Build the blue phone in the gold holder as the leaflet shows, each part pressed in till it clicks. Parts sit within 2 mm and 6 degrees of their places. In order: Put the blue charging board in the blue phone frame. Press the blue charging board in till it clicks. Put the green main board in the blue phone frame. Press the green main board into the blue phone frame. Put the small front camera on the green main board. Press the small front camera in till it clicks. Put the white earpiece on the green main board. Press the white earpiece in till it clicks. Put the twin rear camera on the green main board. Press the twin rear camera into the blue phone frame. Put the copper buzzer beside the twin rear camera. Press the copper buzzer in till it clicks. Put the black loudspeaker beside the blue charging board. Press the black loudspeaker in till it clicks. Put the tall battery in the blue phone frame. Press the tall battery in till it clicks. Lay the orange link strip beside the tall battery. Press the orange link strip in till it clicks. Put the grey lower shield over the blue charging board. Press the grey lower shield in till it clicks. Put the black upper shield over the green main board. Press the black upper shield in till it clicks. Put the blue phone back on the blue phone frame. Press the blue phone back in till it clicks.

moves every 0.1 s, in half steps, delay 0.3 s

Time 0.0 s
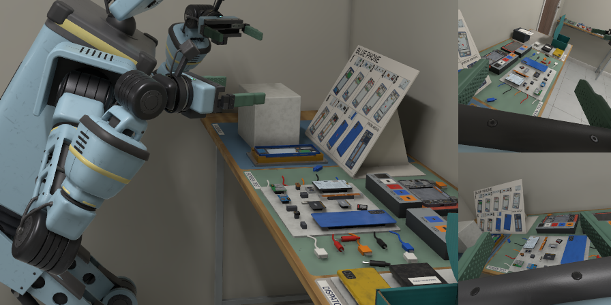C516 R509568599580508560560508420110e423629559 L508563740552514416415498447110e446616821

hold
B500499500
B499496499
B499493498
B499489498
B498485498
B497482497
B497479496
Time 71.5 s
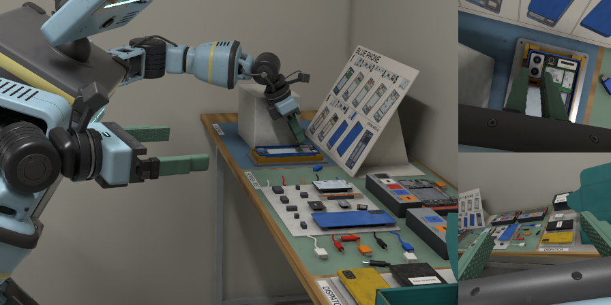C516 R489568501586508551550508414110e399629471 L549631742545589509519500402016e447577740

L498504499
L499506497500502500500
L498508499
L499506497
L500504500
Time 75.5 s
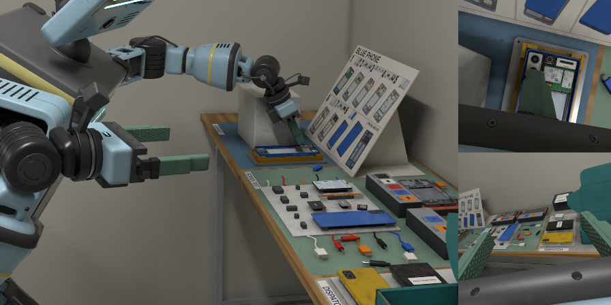C516 R489568501586508551550508414110e399629471 L549631740546588509518500402000e447577740

L527486401501508491500e527490489
L528494396501510488500e530490487
L529498397502512487500e534494484
L529502397502514487500e534498482
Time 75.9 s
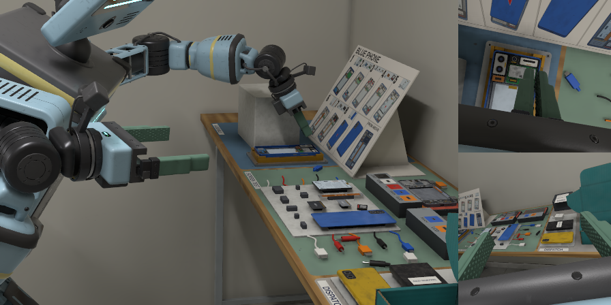C516 R489568501586507551550508414110e399629471 L553623726549587508515500401012e450575739

L529500394502514487500e538496479
L528498396500514486500
L528498396500514486500
L527500398500514486500
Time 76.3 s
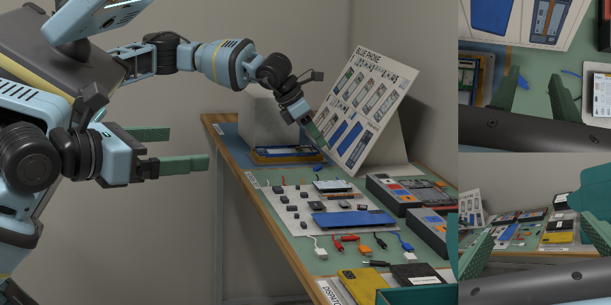C516 R489568501586508551550508414110e399629471 L559623703558581504506500400038e457573735

L527500398500514486500e544498467
L528500396500514486500
L528498396499514487500
L527502398498512489500
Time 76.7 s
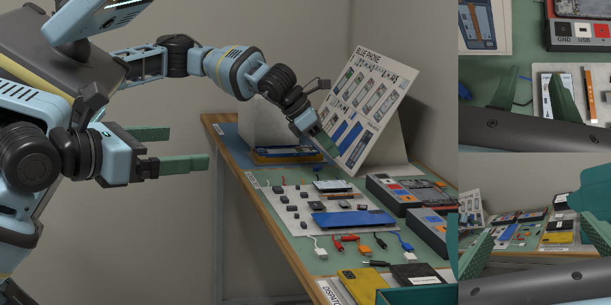C516 R489568501586508551550508414110e399629471 L565622680567574497495500400038e466574729

L528504399498510489500e547510450
L529510402498510489500e549510444
L524524413498508492500e544518445
L517540434e534524453
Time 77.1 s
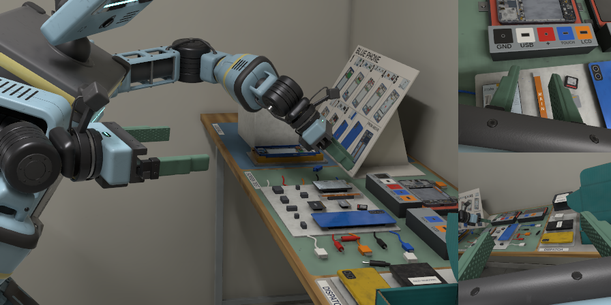C516 R489568501586508551550508414110e399629471 L571622657573568490486500401038e477575720

L510546463e521524468
L503544488
L500522500
hold
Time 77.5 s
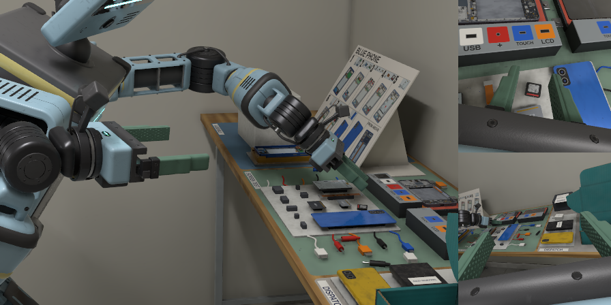C516 R489568501586508551550508414110e399628471 L575629640575564486482500402038e486578708

L500500500
hold
L500502500
L500508500501500498500
L501516498
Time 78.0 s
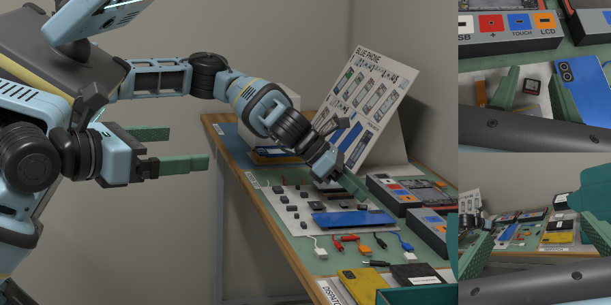C516 R489568501586508551550508414110e399629471 L576633639575564486482500402038e487581706

L502520497498500499500
L503520499
L502514501
L500508500
